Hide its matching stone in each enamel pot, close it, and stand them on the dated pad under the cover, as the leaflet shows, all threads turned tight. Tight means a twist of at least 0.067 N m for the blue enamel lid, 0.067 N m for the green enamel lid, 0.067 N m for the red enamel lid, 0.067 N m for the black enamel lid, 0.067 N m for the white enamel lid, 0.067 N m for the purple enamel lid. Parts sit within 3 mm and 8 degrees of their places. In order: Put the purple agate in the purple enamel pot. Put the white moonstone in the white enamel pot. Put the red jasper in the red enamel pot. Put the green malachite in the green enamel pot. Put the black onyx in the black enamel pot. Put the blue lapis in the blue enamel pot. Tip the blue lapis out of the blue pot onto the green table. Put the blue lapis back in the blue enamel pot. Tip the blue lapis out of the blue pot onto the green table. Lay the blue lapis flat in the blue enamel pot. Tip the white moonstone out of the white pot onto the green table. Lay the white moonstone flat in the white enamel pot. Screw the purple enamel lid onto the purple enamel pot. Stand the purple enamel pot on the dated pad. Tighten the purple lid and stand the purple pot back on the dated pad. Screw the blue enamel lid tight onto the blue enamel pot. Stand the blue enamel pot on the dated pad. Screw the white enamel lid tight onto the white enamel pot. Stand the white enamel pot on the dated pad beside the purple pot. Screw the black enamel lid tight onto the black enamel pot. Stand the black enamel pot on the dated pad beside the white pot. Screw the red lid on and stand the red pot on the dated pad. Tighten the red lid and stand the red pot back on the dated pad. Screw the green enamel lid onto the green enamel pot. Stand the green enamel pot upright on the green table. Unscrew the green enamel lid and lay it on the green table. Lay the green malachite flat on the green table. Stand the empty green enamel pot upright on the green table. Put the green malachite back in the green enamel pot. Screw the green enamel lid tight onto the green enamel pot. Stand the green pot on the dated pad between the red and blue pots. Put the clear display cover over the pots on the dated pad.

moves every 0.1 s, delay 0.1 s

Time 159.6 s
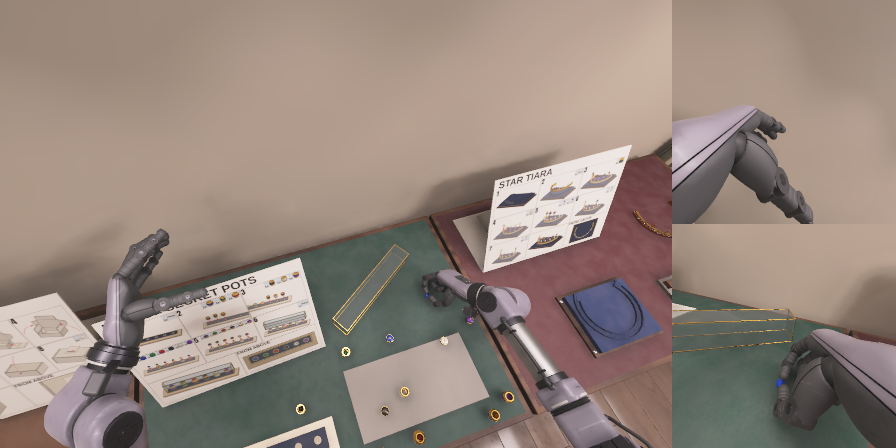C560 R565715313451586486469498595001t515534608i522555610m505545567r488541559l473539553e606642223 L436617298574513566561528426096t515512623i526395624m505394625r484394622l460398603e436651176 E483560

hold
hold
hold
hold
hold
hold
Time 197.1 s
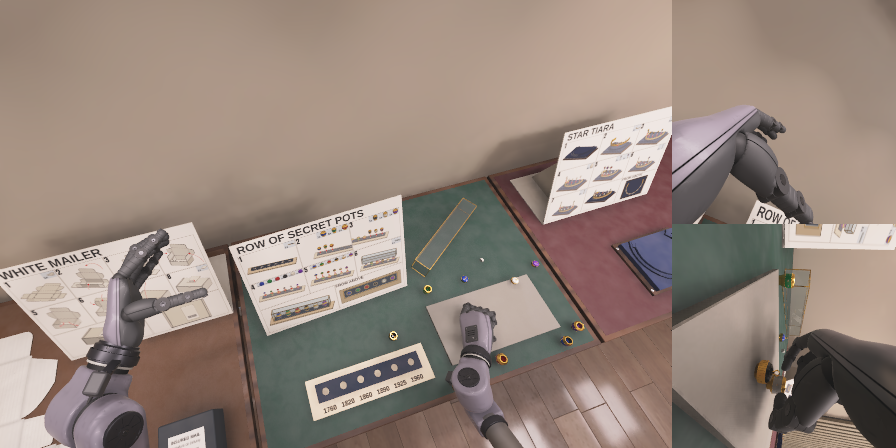C560 R600711297577554533471485594018t516523608i523569609m505544574r489540566l473537559e591644193 L436617298573513567562528427096t515512623i526395624m505394625r484394622l460398603e437651175 E483560

R489475495
R492475496
R495478498
R497486499
hold
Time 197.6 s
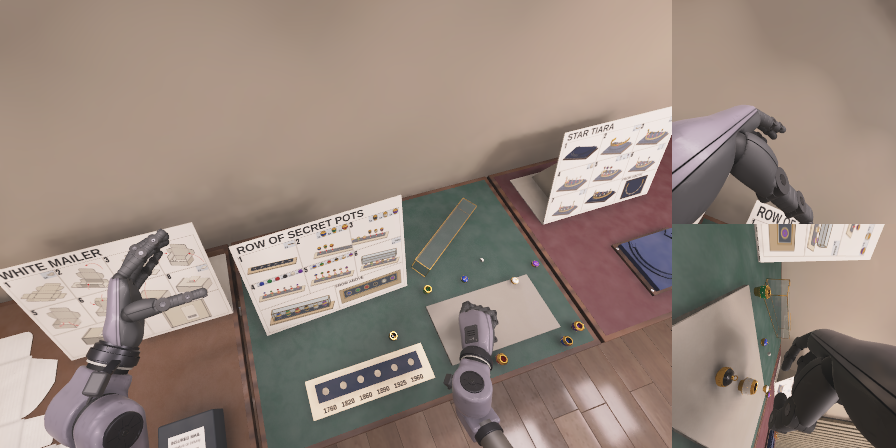C560 R595698295577554533470485594018t516523608i523569609m505544574r489540566l473537559e589642186 L436617298573513567562528427096t515512623i526395624m505394625r484394622l460398603e437651175 E483560

hold
hold
hold
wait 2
R511501505496503503500t500503500i500497500
R523502510492507507500t500504500i500496500
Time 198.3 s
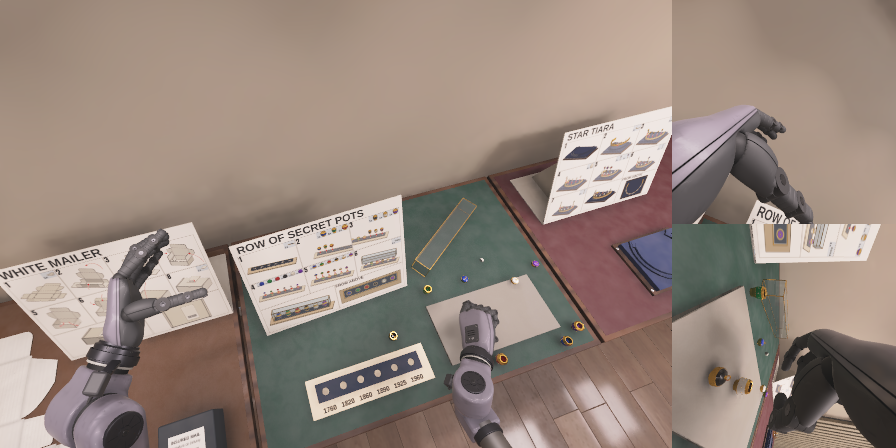C560 R596698295577554532471485595018t516523608i523569609m505544574r489540566l473537559e589642186 L435617298573513567562528427096t515512623i526395624m505394625r484394622l460398603e437651175 E483560

R532503514489510510500t500504500
R534506515486511512500t500503499i500497499
R532509515483510515500t500498500i500499500
R528511515480509518500t500501500
R521512516479507521500t501503499i500495499m500500499r500500499l500500499
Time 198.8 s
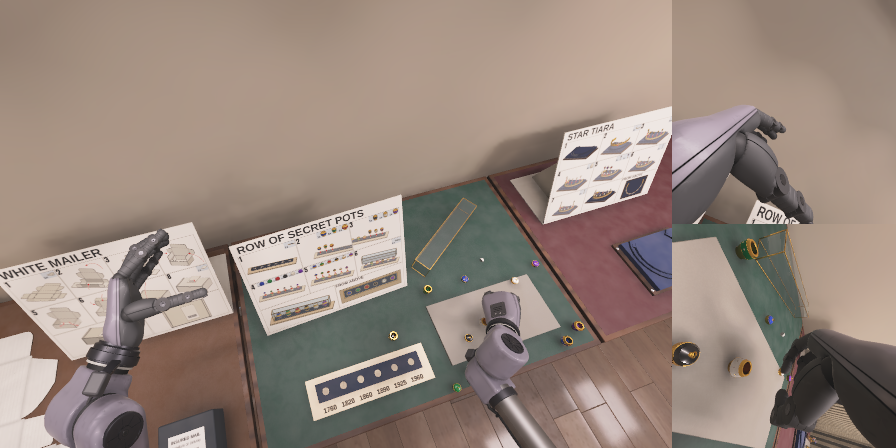C560 R611702301567574505488504599012t516527608i523565609m505544574r489540566l473537559e600642198 L435617298573513567562528427096t515512623i526395624m505394625r484394622l460398603e437651175 E483560

R512512516480505523500t500500501i500500501m500500501r500500501l500500501
R502511516481502526500t500500501m500500501r500500501l500500501
R494510517483499528500i500503501
R485506520486497531500
R478502522489496532500
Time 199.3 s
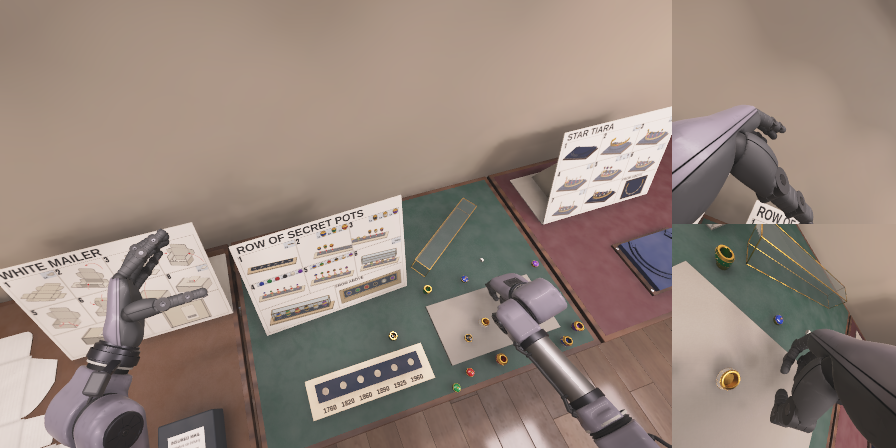C560 R612709308530592474483532593011t516528609i522565610m505544575r489540566l473537560e616635219 L436617298573513567562528427096t515512623i526395624m505394625r484394622l460398603e437651175 E483560

R472497524492494532500
R470492524496493531500
R470486524500493530500
R472482524502494528500
R475480523504494524500
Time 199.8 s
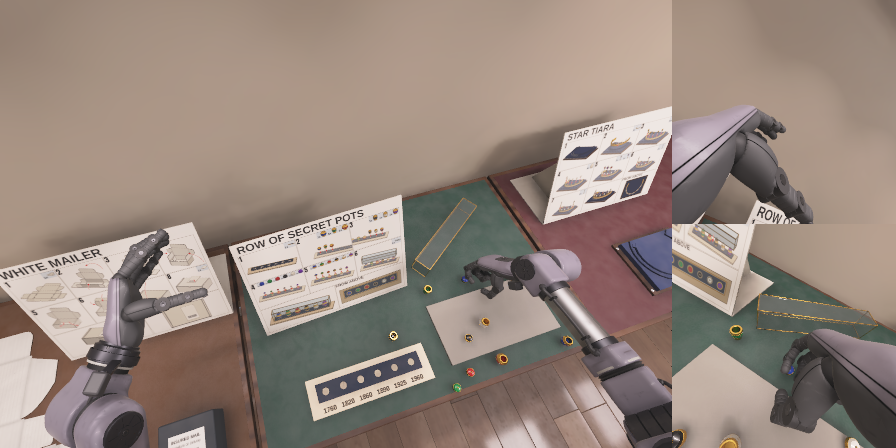C560 R596705320483592466456524587011t516528609i523565610m505544575r489540566l473537560e620630237 L436617298573513567562528427096t515512623i526395624m505394625r484394622l460398603e438651175 E483560

R478479521505495522500
R482480517505496518500
R486482514504497515500
R492488509503498509500
hold
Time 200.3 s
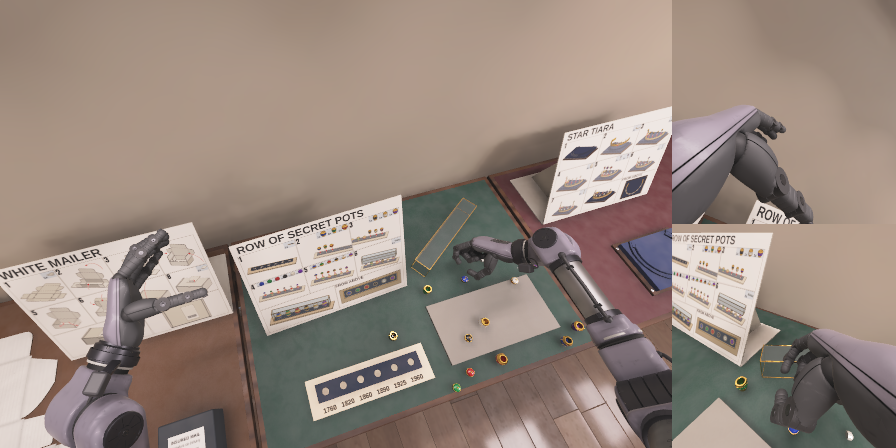C560 R585695329456585470445501583011t516528609i523565610m505544575r489540566l473537560e619628247 L435617298573513567562528427096t515512623i526395624m505394625r484394622l460398603e437651175 E483560

hold
R500501499
hold
hold
B500496500
B500484500
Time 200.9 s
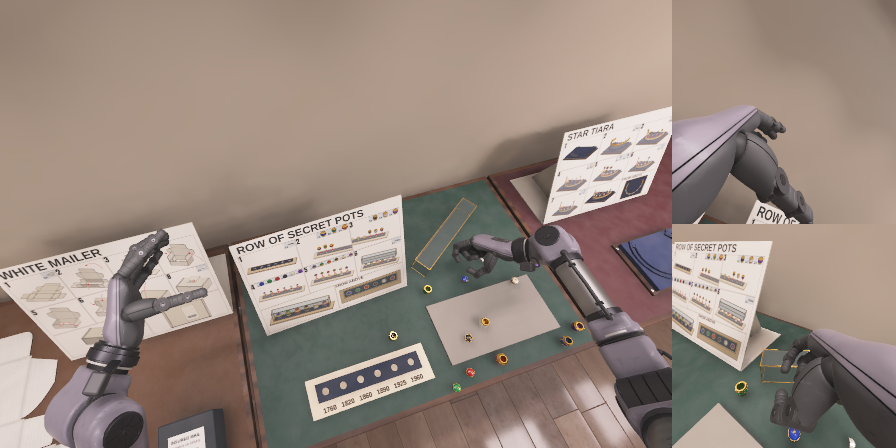C560 R585694329455584470445500583011t516528609i523565610m505544575r489540566l473537560e619628248 L436617298573513567562528427096t515512623i526395624m505394625r484394622l460398603e437651175 E483560

B500468500
B500453500
B500445500
B500443500
B500448500
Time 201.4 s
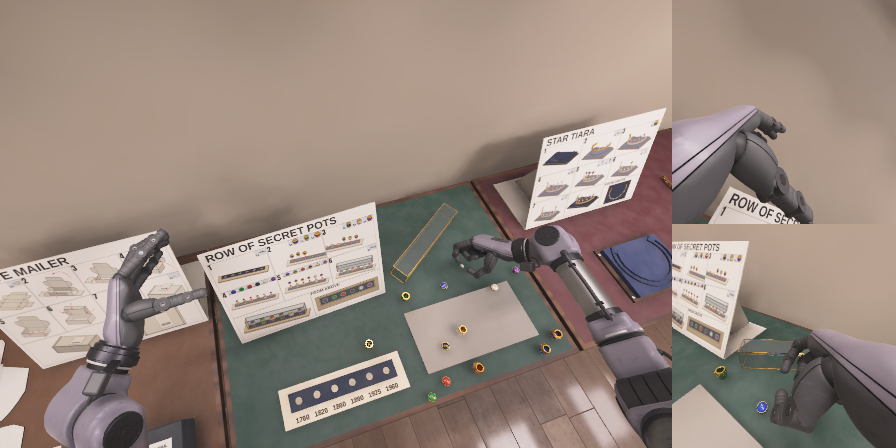C560 R588695328455584471445500584011t516528609i523565610m505544575r489540566l473537560e618629246 L438618297573513567562528427096t515512623i526395624m505394625r484394622l460398603e436652174 E483560

B500458500
B500474500
hold
hold
hold
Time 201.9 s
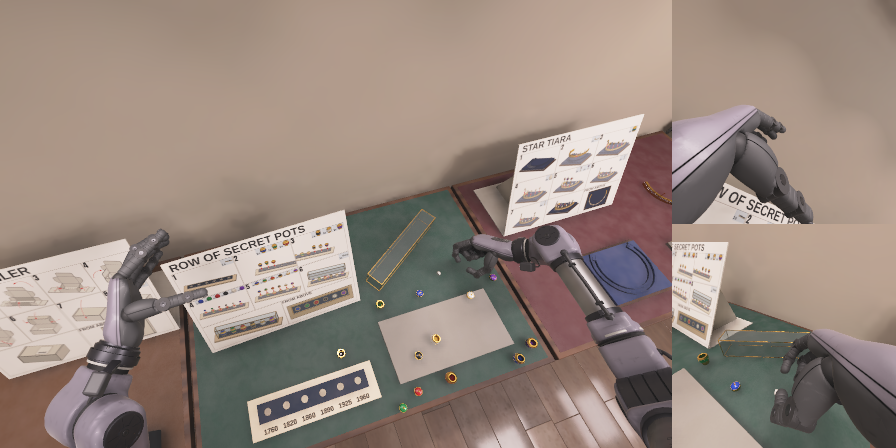C560 R586695327455584471445500584011t516528609i523565610m505544575r489540566l473537560e619628246 L436617297573513567562528427096t515512623i526395624m505394625r484394622l460398603e437652174 E483560

hold
hold
hold
hold
R501509507501501500500
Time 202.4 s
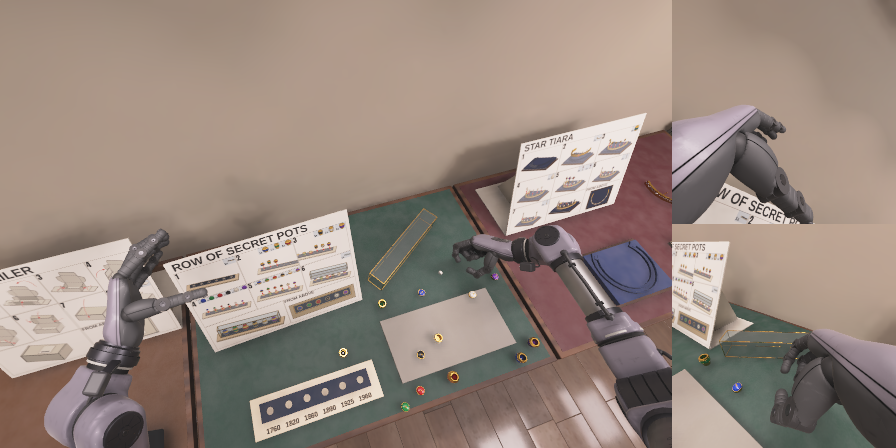C560 R585694330455584471445500584011t516528609i523565610m505544575r489540566l473537560e618627248 L435617299573513567562528427096t515512623i526395624m505394625r484394622l460398603e436651177 E483560

R502518514501502500500
R496527515
R490530511500500500500
R487531506499499500500
R487527504499499500500
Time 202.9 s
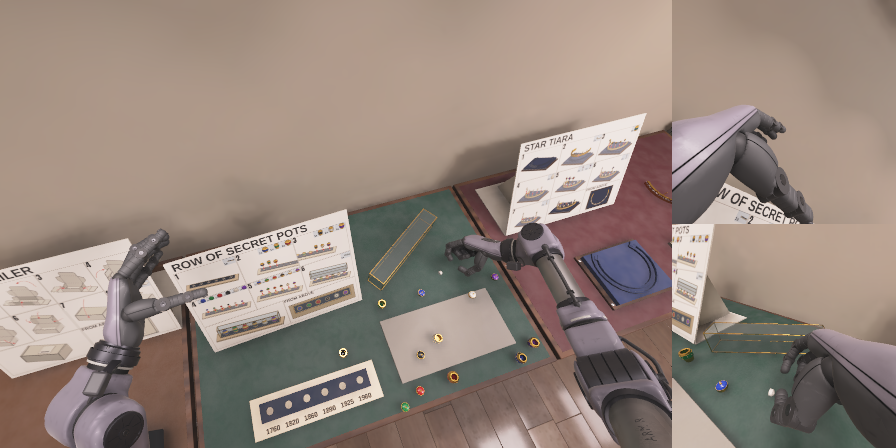C560 R583706335454584472447499585011t516528609i523565610m505544575r489540566l473537560e608632256 L436617299573513567562528427096t515512623i526395624m505394625r484394622l460398603e437651177 E483560

R492515502
hold
hold
hold
hold
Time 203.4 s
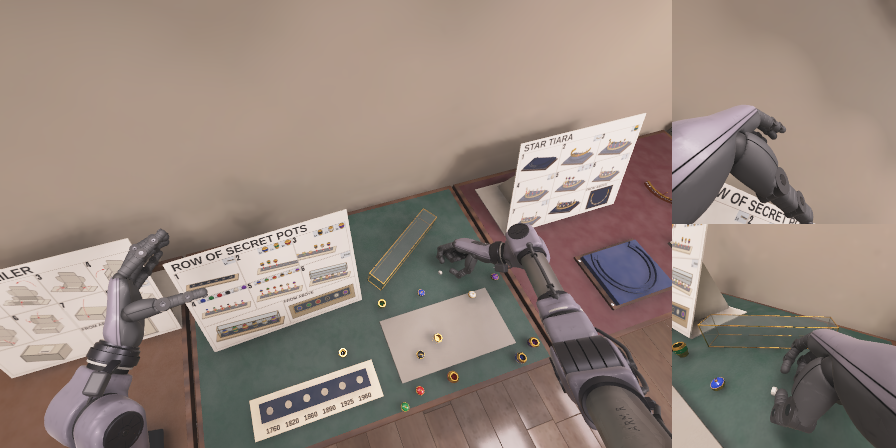C560 R581711336454584471446500584011t516528609i523565610m505544575r489540566l473537560e601634261 L435617299573513567562528427096t515512623i526395624m505394625r484394622l460398603e436651177 E483560

hold
R500500500
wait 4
R499500500
hold
hold
hold
R498505499500499500500
R497509499
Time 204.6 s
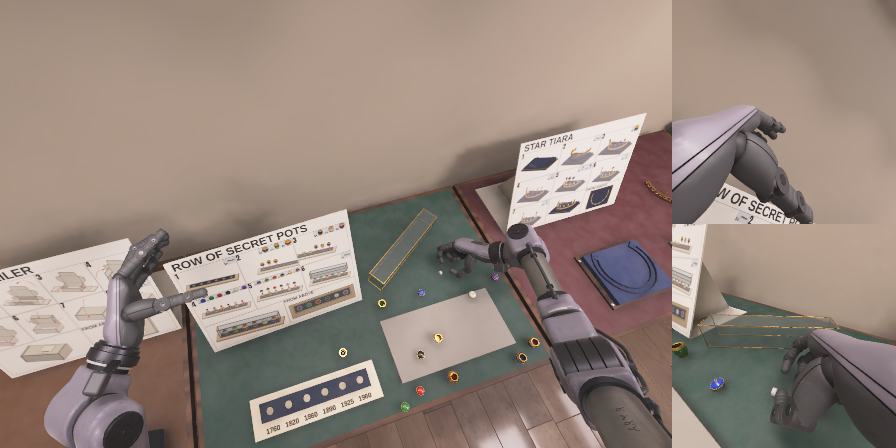C560 R580711336454584471446500584011t516528609i523565610m505544575r489540566l473537560e601634261 L435617299573513567562528427096t515512623i526395624m505394625r484394622l460398603e436651177 E483560

R495512499
R496512499
R496511497
R496509498
R497507498
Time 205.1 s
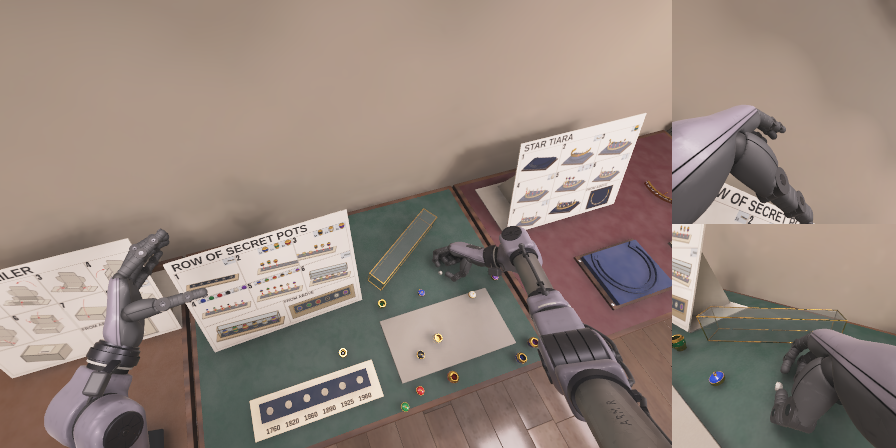C560 R578716335454584470445500584011t516528609i523565610m505544575r489540566l473537560e597634265 L435617299573513567562528427096t515512623i526395624m505394625r484394622l460398603e437651177 E483560

R498505499
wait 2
Rt499499500
hold
Rt499503500i500498500
Rt500505500i500495500
